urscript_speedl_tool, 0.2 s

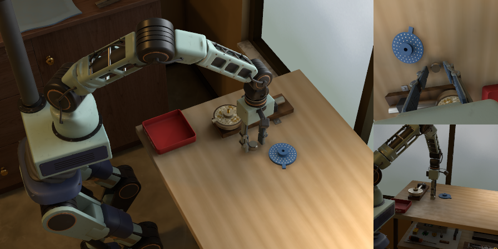R 154 1445 1273, 1 100 0, -87 1 -49, 48. Camera 2273, -3 73 68, 100 4 0

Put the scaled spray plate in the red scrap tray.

speedl(in_tool([0.001, -0.001, -0.067, 0.00, 0.00, 0.18]), a=5)
rq_move(166)
